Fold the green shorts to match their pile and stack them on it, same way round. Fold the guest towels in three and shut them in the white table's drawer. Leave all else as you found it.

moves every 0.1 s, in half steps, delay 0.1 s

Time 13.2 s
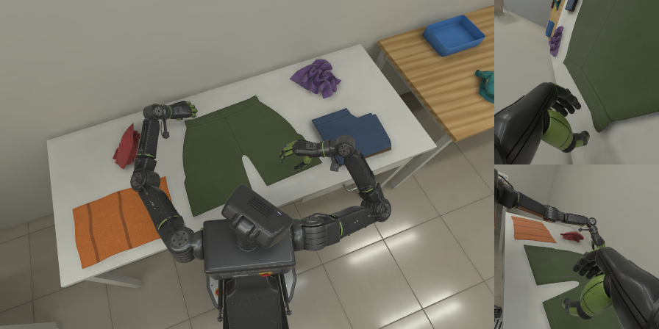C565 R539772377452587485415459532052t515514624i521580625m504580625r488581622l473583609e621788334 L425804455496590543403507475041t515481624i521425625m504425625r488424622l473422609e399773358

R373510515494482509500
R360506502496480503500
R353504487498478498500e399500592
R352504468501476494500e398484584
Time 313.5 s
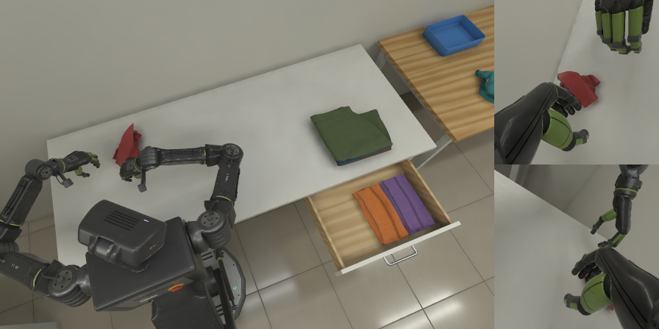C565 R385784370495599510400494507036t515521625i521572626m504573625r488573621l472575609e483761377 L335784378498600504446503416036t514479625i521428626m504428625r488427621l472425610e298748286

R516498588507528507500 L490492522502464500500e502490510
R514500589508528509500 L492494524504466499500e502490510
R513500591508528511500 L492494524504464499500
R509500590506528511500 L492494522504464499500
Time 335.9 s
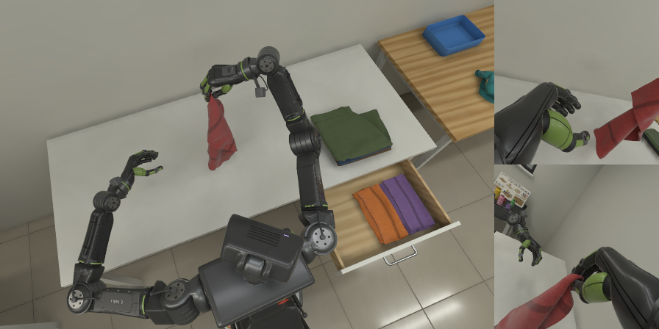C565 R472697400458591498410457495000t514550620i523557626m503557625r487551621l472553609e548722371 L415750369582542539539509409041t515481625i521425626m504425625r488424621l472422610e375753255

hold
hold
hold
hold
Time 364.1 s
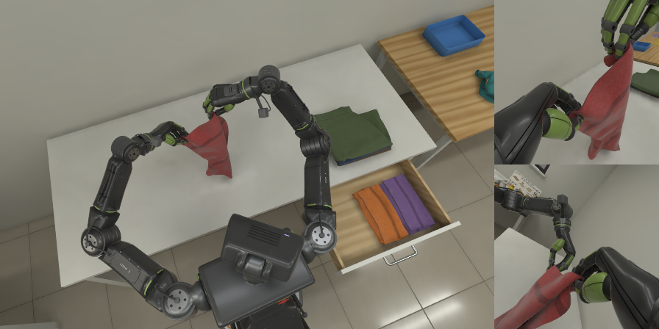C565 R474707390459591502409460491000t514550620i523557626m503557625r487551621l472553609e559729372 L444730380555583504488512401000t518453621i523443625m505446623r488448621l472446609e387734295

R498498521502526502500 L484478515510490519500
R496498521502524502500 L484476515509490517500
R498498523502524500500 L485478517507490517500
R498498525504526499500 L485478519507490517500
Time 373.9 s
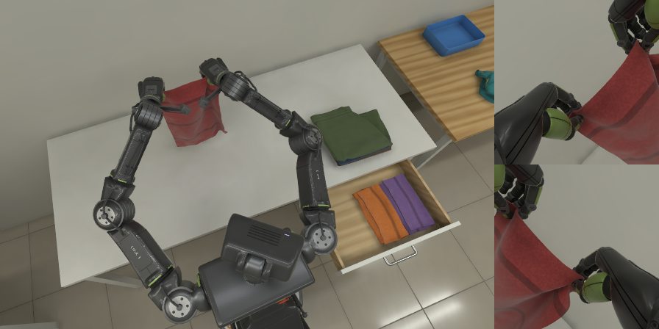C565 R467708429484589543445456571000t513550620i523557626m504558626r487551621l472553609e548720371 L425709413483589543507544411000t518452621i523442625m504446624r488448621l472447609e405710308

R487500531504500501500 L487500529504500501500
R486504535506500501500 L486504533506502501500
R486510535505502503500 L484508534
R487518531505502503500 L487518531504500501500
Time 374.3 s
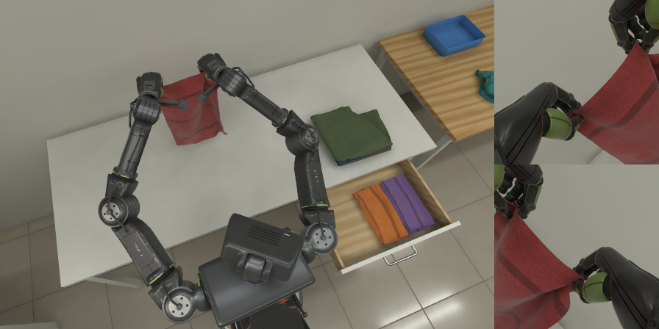C565 R465709436483588545445454570000t513550620i523557626m504558626r487551621l472553609e545719371 L422709420483588545506546412000t518452621i523442625m504446624r488448621l472447609e408711311

R490526522 L490526524
R499532504500500500500 L499534504
R505534485496500499500 L505532483498500498500
R511530470493500497500 L509532470493500497500
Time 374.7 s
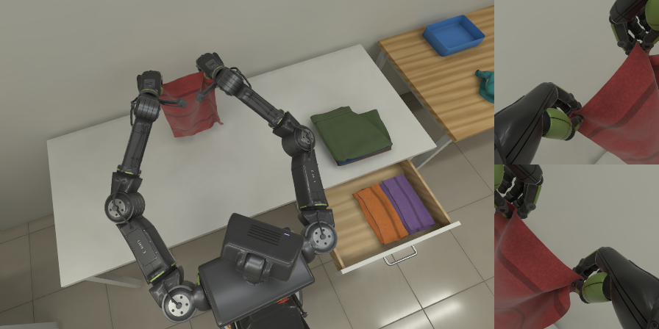C565 R462714441483587546446452570000t513550620i523557626m504558626r487551621l472553609e543722371 L420715425483587546506548412000t518452621i523442625m504446624r488448621l472447609e409715314

R514526465493500497500 L512526465493500497500e479506486
R515524463493500497500 L515526463491500498500
R515522463491500496500 L515522461491500498500
R513520461491500496500e520504500 L515522463491500496500
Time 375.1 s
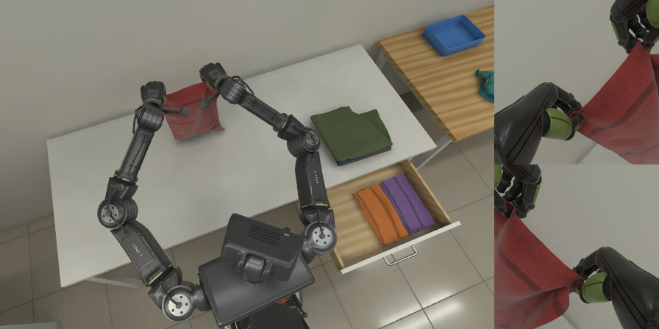C565 R465721435484589542446457572000t513550620i523557626m504558626r487551621l472553609e549727372 L423722418484589542507543410000t518452621i523442625m504446624r488448621l472447609e404717310

R513520461491500498500 L513522463491500496500
R515522463491500498500 L513522463491500498500
R514524465491500498500 L513522463491500498500
R514524465493500497500 L514526465491500498500
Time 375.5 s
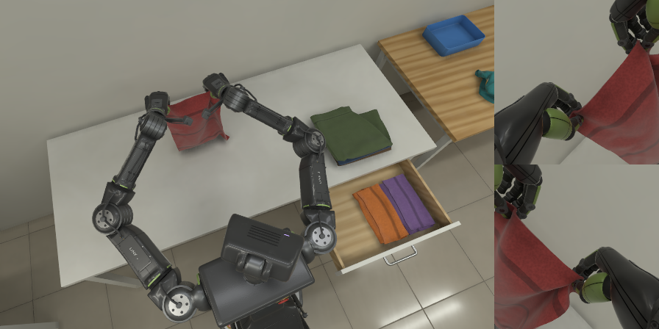C565 R468726427486592537445462574000t513550620i523557626m504558626r487551621l472553609e553728372 L426727410486592537508538408000t518452621i523442625m504446624r488448621l472447609e400719307

R514526465493500495500 L514526467493500497500
R514526465491500496500 L512526465493500497500
R512526465491500498500 L512526465493500497500e485502486
R512526465493500497500 L512528465491500498500e488506490
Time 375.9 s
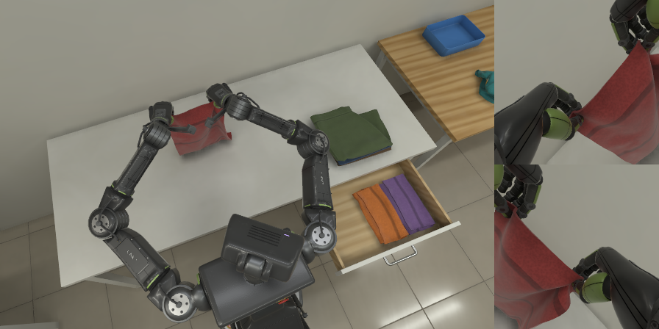C565 R471732420488594532444467576000t513550620i523557626m504558626r487551621l472553609e557731372 L428733403488594532508533406000t518452621i523442625m504446624r488448621l472447609e396721304

R514528467493500497500 L514526467491500498500e490508492
R514528467491500498500 L514530467493500495500
R512528467491500498500 L512528467493500497500
R512526467493500495500 L512528467491500498500
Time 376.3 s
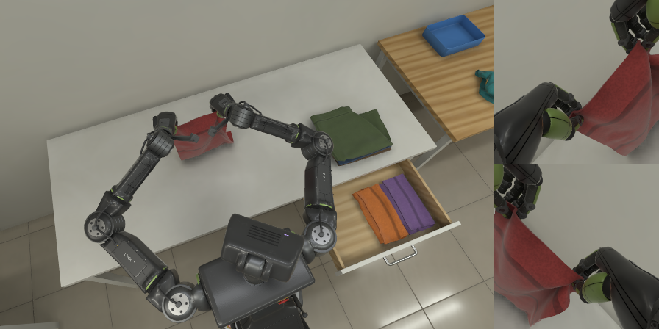C565 R473739413490596527443472578000t513550620i523557626m504558626r487551621l472553609e561734372 L431740396490596527509528404000t518452621i523442625m504446624r488448621l472447609e393723301

R512528467493500495500 L512528467491500498500
R512528467491500498500 L512528467493500497500
R512528467491500498500 L512528467493500497500
R512528467493500497500 L512528467491500498500
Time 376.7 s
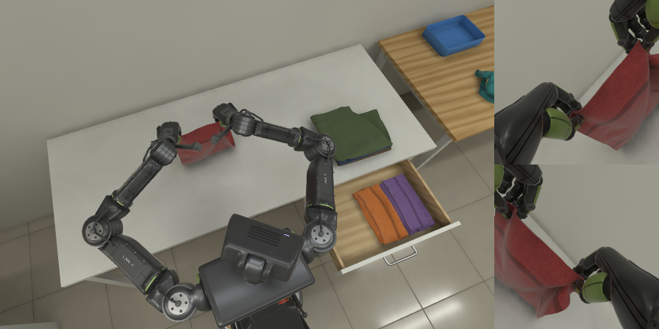C565 R476745406492597522443478579000t513550620i523557626m504558626r487551621l472553609e564737372 L434746390492597522510523403000t518452621i523442625m504446624r488448621l472447609e391726299

R514530465493500497500 L514528467491500498500
R514528467493500497500 L514528467493500497500
R512526467491500498500 L512528467493500497500
R512528467491500496500 L512528467493502497500
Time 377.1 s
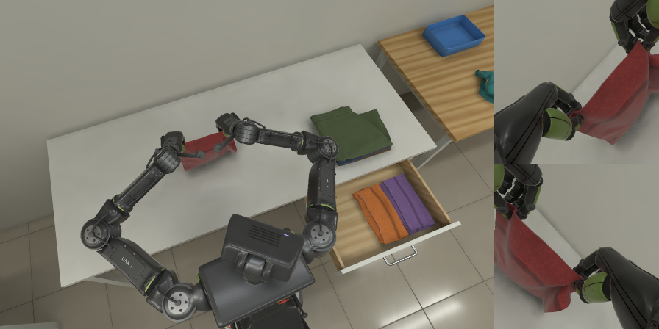C565 R479752399493598517443482580000t513550620i523557626m504558626r487551621l472553609e567741371 L436753383494598517510518402000t518452621i523442625m504446624r488448621l472447609e389728297

R512528467493500495500 L512528467491502498500e495506493
R512528467493500497500 L512528467491500498500i496523490e495504493
R514526467493500497500 L512528467493500497500e492508489
R514528465491500498500 L514528467493500497500t503470481
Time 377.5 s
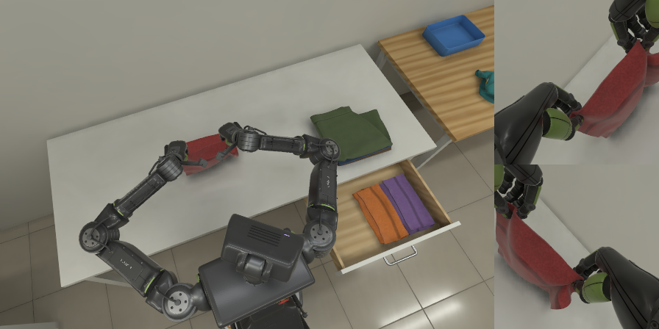C565 R481758392496599512442488581000t513550620i523557626m504558626r487551621l472553609e569743371 L439759376496599512510512401000t518452621i523443625m504446624r488448621l472447609e387730295

R512528465491500498500 L514528467491500498500t503469481i496523489r500501500
R512526467493500497500 L512528467491500498500
R514528467493498495500 L512528467493500497500
R514528467493498497500e513506495 L512528465493500497500m501509496
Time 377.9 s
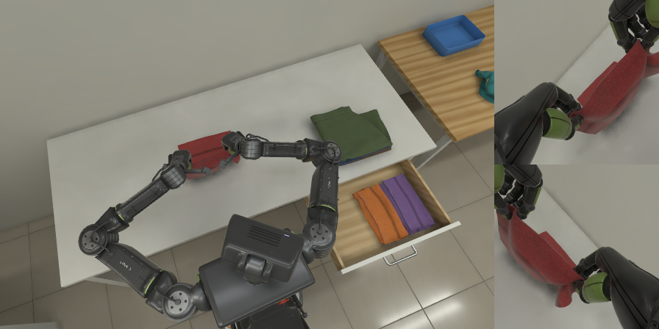C565 R484765385497600507442493581000t513550620i523557626m504558626r487551621l472553609e571746370 L442766369498600507510507401000t517452621i522443625m504446624r488449621l472447609e386732294

R512526467493500497500 L512528467493500497500
R512528467493500497500 L512528467493500497500
R512528467493500497500 L512528467493500497500
R514528467493500497500 L512528467493500497500
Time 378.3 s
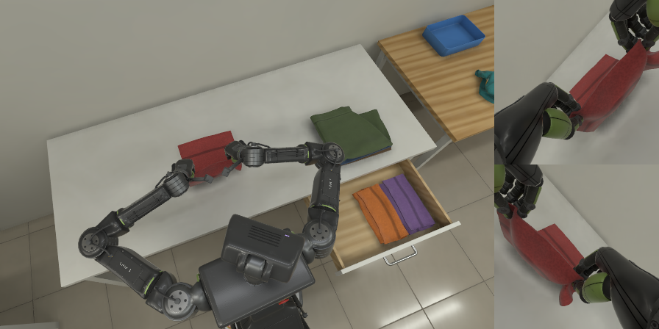C565 R486771379500600502441498581000t513550620i523557626m504558626r487551621l472553609e574748369 L444772362500600502510502401000t517452621i521442626m504446624r488449621l472447609e385735292

R514528467491500498500 L514528467493500497500
R512528465491500498500 L514528467491500498500
R512526465493500497500 L512528467491500498500
R514528467493500497500 L512528467493500497500
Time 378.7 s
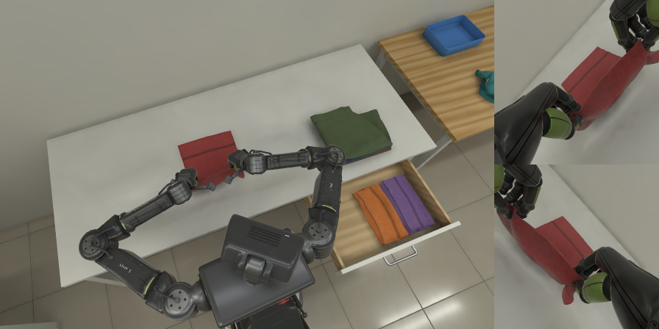C565 R489778372501600497442503581000t513550620i523557626m504558626r487551621l472553609e576752368 L447779355502600497510497401000t517452621i521442626m504446624r488449621l472447609e384738290

R514528467493500497500 L512528467493500497500
R512528467493500497500 L512528467493500497500
R512526467493500495500 L512528467493500497500e497510492
R513526469493500497500 L513526469493500497500e499508496
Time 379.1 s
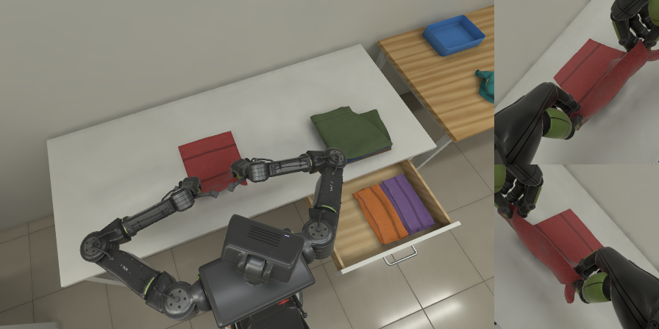C565 R492784365503600492442508581000t513550620i523557626m504558626r487551621l472553609e577755367 L449785348504600492510492401000t517452621i521442626m504446624r488449621l472447609e383742289

R511524472493500497500 L511524473494500499500e500506500
R508520476 L510520478496500499500e500512498
R505510485498500498500 L507510484498500498500
R502504491 L502504489
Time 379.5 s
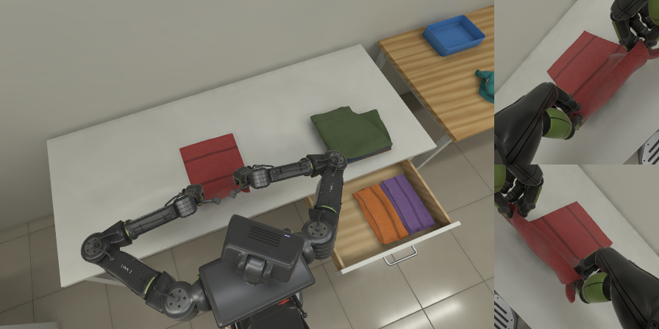C565 R494790359505599488442513581000t513550620i523557626m504558626r487551621l472553609e578758366 L452791343505599488510488401000t517452621i521443626m504447624r488449621l472447609e383744288

hold
hold
L502498500
hold
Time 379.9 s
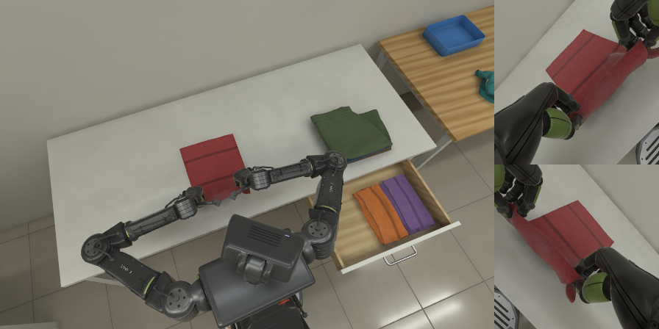C565 R494791358505599487442513580000t513550620i523557626m504558626r487551621l472553609e578758365 L452792342505599487510487401000t517452621i521443626m504447624r488449621l472447609e383744288

R499496504498500500500 L499496504498500500500
R496494511 L496494511
R493492520498500498500 L493492520498500498500
R490492524496500499500 L491492526495500497500
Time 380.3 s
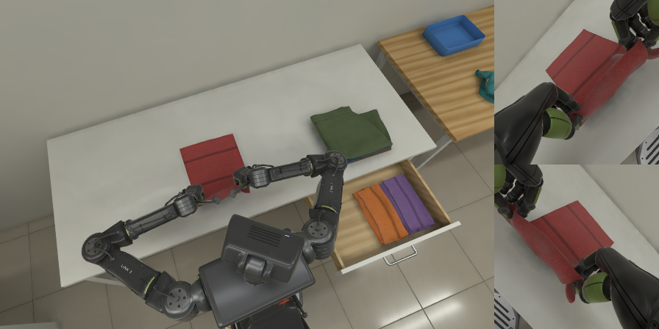C565 R494790360505599486442514580000t513550620i523557626m504558626r487551621l472553609e578758365 L451791343505599486510486402000t517452621i521443626m504447624r488449621l472447609e383744289

R489494528494498499500 L487494531493500497500
R487494531494498499500 L486494533496500499500
R487496531496500499500 L488494533496500499500
R487498531496500499500 L488496533496500499500
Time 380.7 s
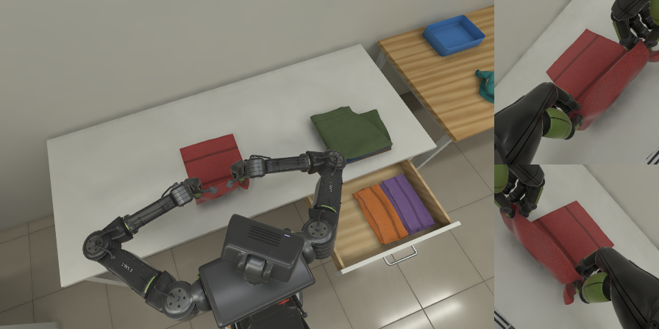C565 R491789366507598482442519579000t513550620i523557626m504558626r487551621l472553609e577757366 L449790350507598482510482402000t517452621i521443625m504447624r488449621l472447609e384743290

R488500533494500499500 L488500533496500499500
R488502533494500499500 L486504533493500497500
R487506531496500499500 L486506533493500497500
R487510531495500497500 L488508533495500497500
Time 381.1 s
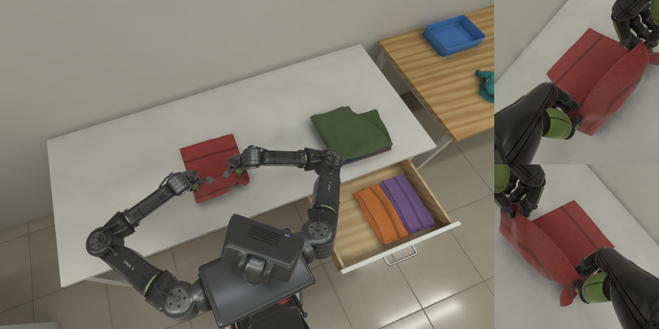C565 R489790373508597477442523578000t513550620i523557626m504558626r487551621l472553609e575757367 L446791358509597478509477403000t517452621i521443625m504447624r488449621l472447609e386743293

R487512531495500497500 L488512533496500499500e509498515
R487512531494500499500 L487514531494500499500
R489514528494502499500 L487512529493500497500
R491516528495502497500 L489514528495500497500
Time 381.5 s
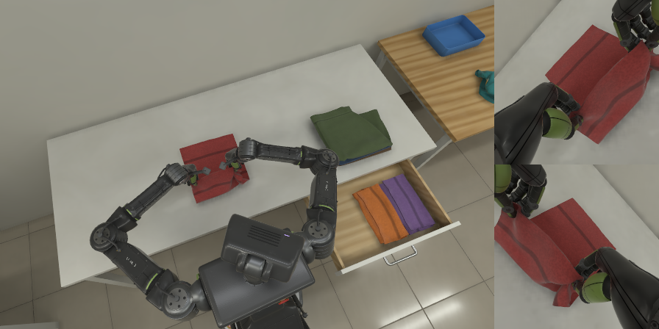C565 R486793380510596473442528577000t514550620i523557626m504558626r487551621l472553609e571757368 L443794365510596473509472404000t517452621i521443625m504447624r488449621l472447609e388743297

R491518526495500497500 L489518527496500499500
R490520524496500499500 L488520525496500499500
R490522522496500499500 L492520524495500497500
R491522520496500499500e484500503 L493520520495500497500
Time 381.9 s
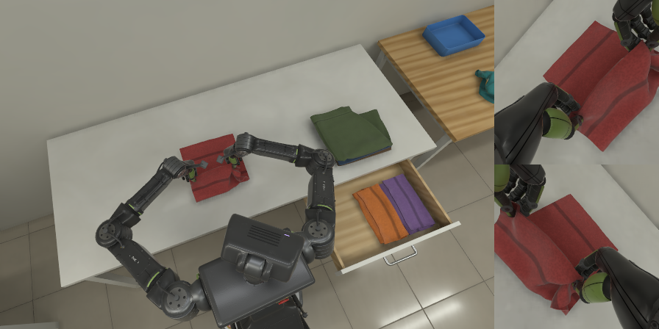C565 R484797386511594469443532576000t513550620i523557626m504558626r487551621l472553609e568759368 L441798371511594469508468406000t517452621i521443625m504447624r488449621l472447609e391745300

R494516513496500499500 L495516515496500499500
R496510509 L496512509
hold
L500500498
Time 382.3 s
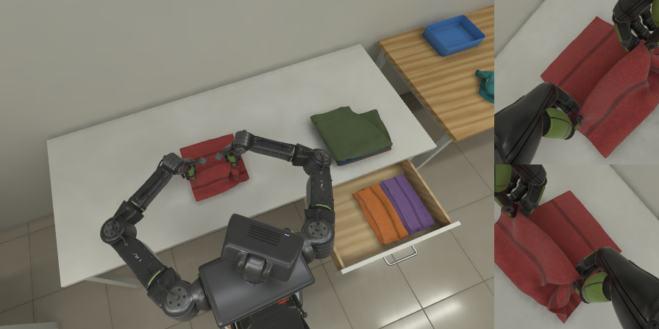C565 R483801389512593466443534575000t513550620i523557626m504558626r487551621l472553609e565759368 L440802374513593467508465406000t517452621i521443625m504447624r488449621l472447609e394747302

hold
hold
hold
hold
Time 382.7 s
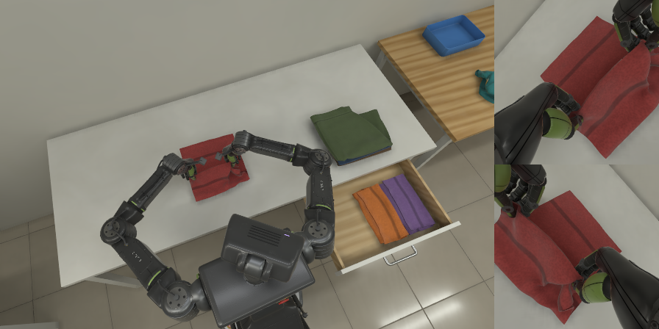C565 R483801389512594467443534575000t513550620i523557626m504558626r487551621l472553609e565759368 L440802374512594467508466406000t517452621i521443625m504447624r488449621l472447609e394747302

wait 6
R500500502500496500500 L498500502
R499504504498494500500 L497502505498498500500
R495506507498490502500 L497506507498496500500
R496508509499486504500 L496508509500494500500
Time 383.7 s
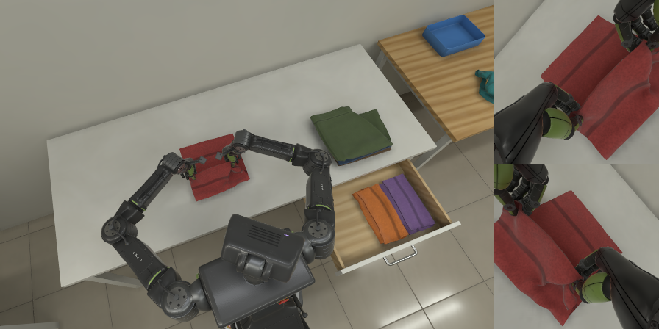C565 R482802390513593466441534573000t514550620i523557626m504558626r487551621l472553609e565759368 L439802375513593466509465407000t517452621i521443625m504447624r488449621l472447609e394748303

R496510511499484506500 L494510511500494502500
R496512513497484507500 L494512511498494502500
R496512511497484507500 L496512511498494502500
R496510511499484506500 L496512511500494502500
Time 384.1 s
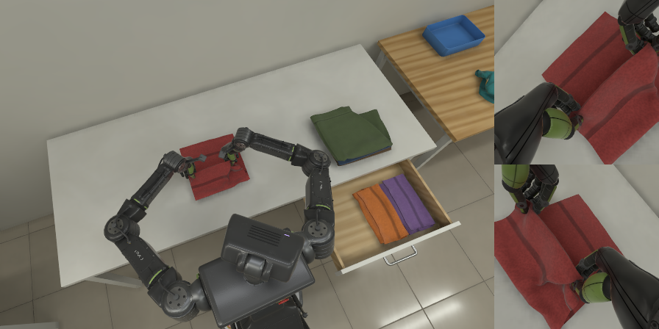C565 R481804393513593466431533565000t514550620i523557626m504558626r487551621l472553609e564761368 L438805377513593466513464407000t517452621i521443625m504447624r488449621l472447609e396749304

R496510509501484508500 L496512509500494502500
R496512509503484508500 L496512509500494502500
R497514507505484507500 L498512509501494504500i498524489
R499512506505484507500 L498512509501494504500
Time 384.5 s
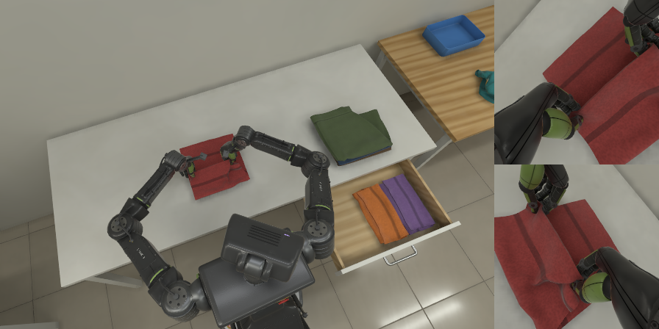C565 R480807395512594469422529556000t514550620i523557626m504558626r487551621l472553609e564762367 L437808380513593467518465408000t517452621i521443625m504446624r488449621l472447609e397750306

R499510506505484507500 L497512507500494502500
R499510504505486507500 L497510505500494502500t504469480
R498508502503490506500 L497508505500494502500l500501500
R500504502503492504500 L498506502
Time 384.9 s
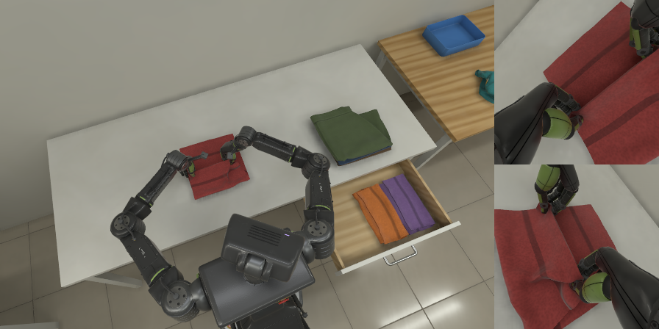C565 R480810397511596473415523548000t514550620i523557626m504558626r487551621l472553609e565764367 L437811382513594467523465409000t517452621i522443626m504447624r488449621l472447609e399751307

R500500500
hold
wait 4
L498496498
hold
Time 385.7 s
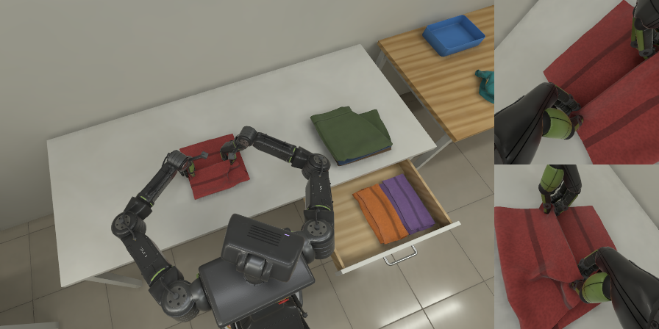C565 R480811397511596475414522546000t514550620i523557626m504558626r487551621l472553609e565765366 L436812382513594468524465409000t517452621i522443626m504447624r488449621l472448609e400751308

hold
hold
R500498498502504502500t506524485i497479490m501490495r500501500l500501501 L500498498505500503500t503473483i498521490m500507496r500498500l500498500
R498496500507510503500t503505496i498492495m501499497r500509501l499508501 L500498500511500504500t501492495i499508496m500498499r499491501l499492501
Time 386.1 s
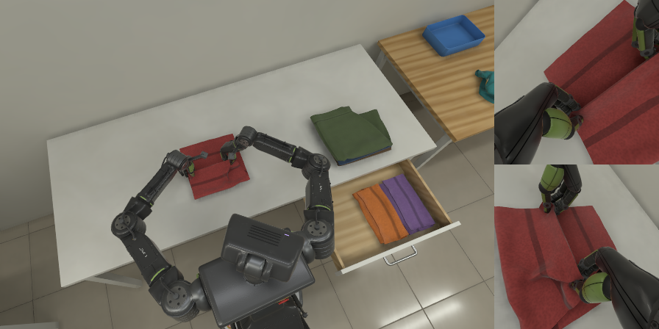C565 R480811397510596475414522546000t514550620i523557626m504558626r487551621l472553609e565765366 L436811382513594468524466409000t517452621i522443626m504447624r488449621l472448609e400751307

R498496500509512502500t502482503i499507499m500509499r500517501l500515500 L500498500511500504500t499515502i499493499m500487501r500483501l499486501
R498496500509512502500t502473505i500512500m500511500r501513500l499515500 L500496502511500504500t498524503i499488500m500485501r500488500l500487500
R498498500508510501500t503471505i499512500m500510500r501509499l501510500 L498496502511500504500t498526503i499488500m500486501r501491499l501491500e495496497
R498498500508510501500t501485502i500507501m500505501r500505499l501506500 L498498502511500504500t499514502i500493501m500494501r500495500l501493499
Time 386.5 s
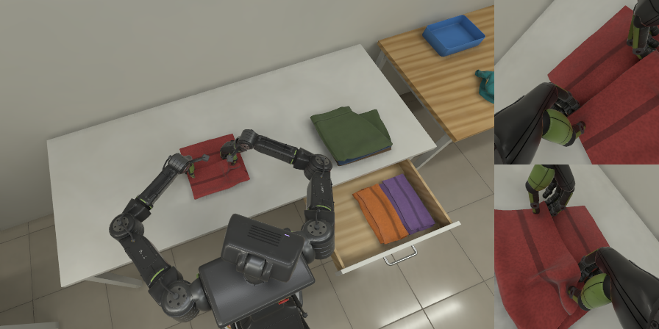C565 R479811398507598480418517555021t515531624i521567625m504568625r488566622l471569610e567765366 L436811383509597476525474407021t515469623i521433625m504433625r487434622l471433610e398752306

R498498500509512502500t500496500i500502500m500501500 L498496502511500504500t500503500i500499500r500496500
R498498500509512502500t500501500i500499500 L500498500511500504500m500501500
R498498500510512500500t500502500 L500498500511500504500
R498498502510512500500 L500498500511500504500
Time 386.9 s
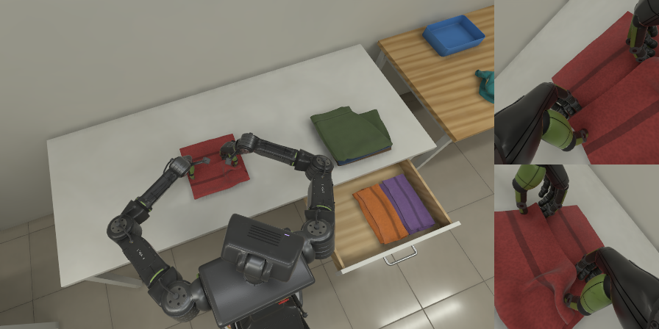C565 R479811399504599486423512562033t515523624i521570625m504570625r487570621l473573610e568766365 L436811384506598484525482405032t515477624i521430625m504430625r488430622l472428609e397751305

R498498500508512501500 L498498502511500504500
R498498500508512501500 L498498502511500504500
R498498500509510502500 L500496502511500504500
R498498500509510502500e500498500 L500496502511500504500
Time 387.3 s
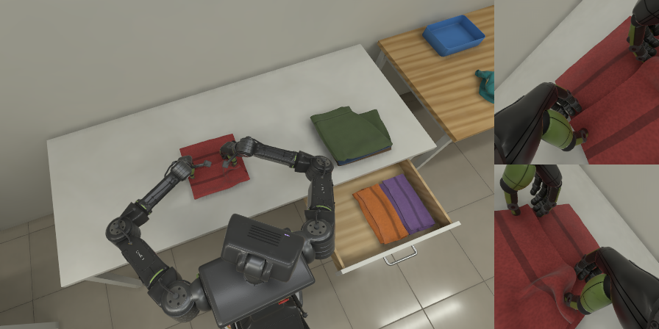C565 R478811400503600492429508570032t515523625i521570625m504570625r487570621l473573610e568767365 L435811386503600491526491404031t515476624i521430625m504430625r488430622l472428609e395752303

hold
R500496500 L498498498502500502500
hold
hold
hold
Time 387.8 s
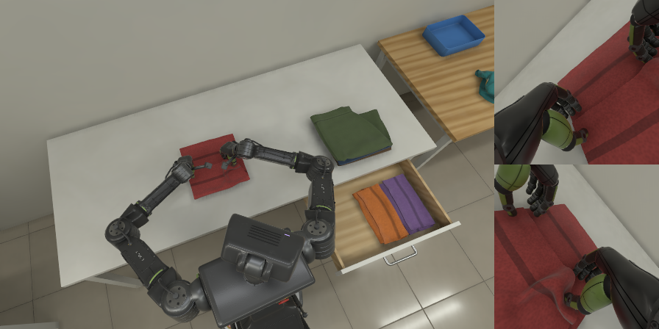C565 R478811401502600495431505573032t515523625i521570625m504570625r487570621l473573610e569766365 L435811386502600495526495404031t515476624i521430625m504430625r488430622l472428609e395752302

hold
R500490498500504500500 L498496502502498500500t500501501i500499500m500498500r500498500l500498500
R500480498500506498500 L496492509504498499500
R500470498500508498500 L493490516506498501500r500499500
R499466496498510498500 L492488522506498501500i500499500
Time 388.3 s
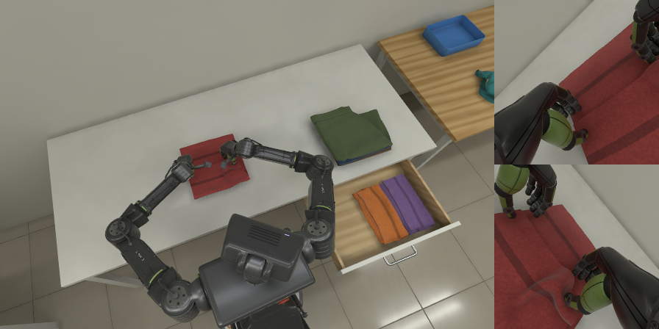C565 R478808401502600495434505575032t515524625i521570625m504570625r487570621l473573610e568766365 L434810388502600497527497404034t515477625i521429625m504428625r487428622l472426609e395752302

R499472494498510498500 L491486528504498499500
R499480492497510496500 L489484530504498497500
R495486485495508497500 L487482531502498498500
R491486475495508497500 L486482533500498498500e516488519
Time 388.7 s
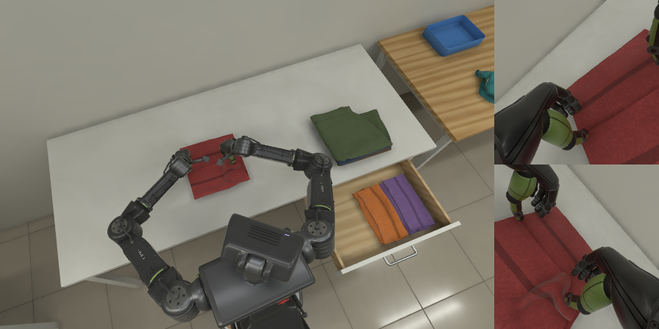C565 R478803399503600492440508579032t515524625i521570625m504570625r487570621l473573610e566764366 L432808394503600500528499404034t515478625i521428625m504428625r487428622l472426609e397752304

R490490467495508497500 L488482533499498496500e519488523
R489492463495508497500 L486484533e518490519
R487494464495506497500 L486486533499500496500
R487496464495506497500 L486492533
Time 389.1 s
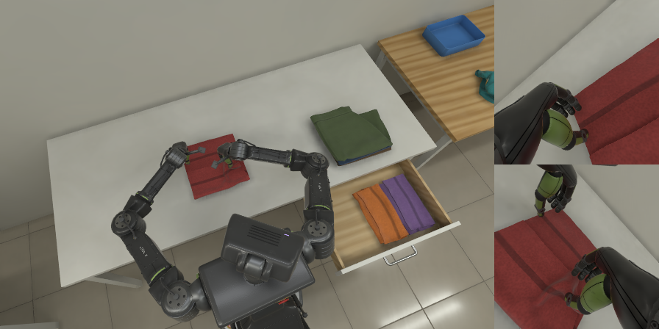C565 R475802393504599489445512582032t515524625i521570625m504570625r487570621l473573610e563764367 L429805402505600499529498404034t515478625i521428625m504428625r487428622l472426609e400750308

R490500465495506497500 L488496533500498498500
R490504467497506496500 L486498535500498498500
R490506467498506498500 L486498535500498498500
R490508467498506498500 L486500533500498498500
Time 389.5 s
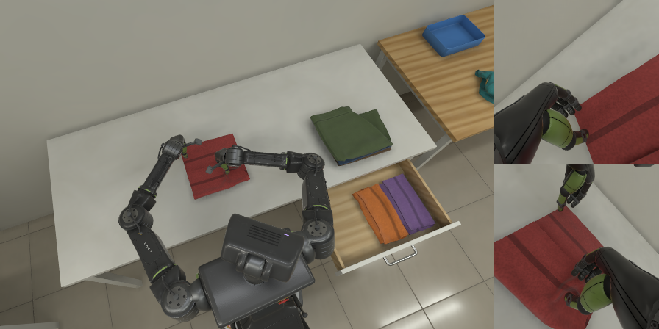C565 R473802386506599486449515585032t515524625i521570625m504570625r487570621l473573610e560765367 L426805409507600497530495405034t515478625i521428625m504428625r487428622l472426609e406749313

R492510467498504498500 L487502531500498498500
R493510471498504498500 L487504529
R494508477 L490502524500498500500
R495506483500502498500 L495500515
